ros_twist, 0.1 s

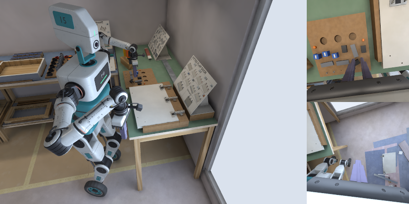R 379 -339 279, 0 0 -100, 0 -100 0, 0. L 189 524 84, 0 0 -100, 40 -92 0, 21. Base. Camera 636 -933 1028, -14 76 -64, 98 19 1

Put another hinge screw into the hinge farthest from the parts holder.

right_twist: {linear: {x: 0.000, y: 0.000, z: 0.000}, angular: {x: 0.00, y: 0.00, z: 0.00}}
right_gripper: {position: 0.000}
left_twist: {linear: {x: -0.182, y: 0.149, z: -0.013}, angular: {x: 0.00, y: 0.00, z: 0.00}}
left_gripper: {position: 0.021}
cmd_vel: {linear: {x: 0.000, y: 0.000}, angular: {z: 0.00}}
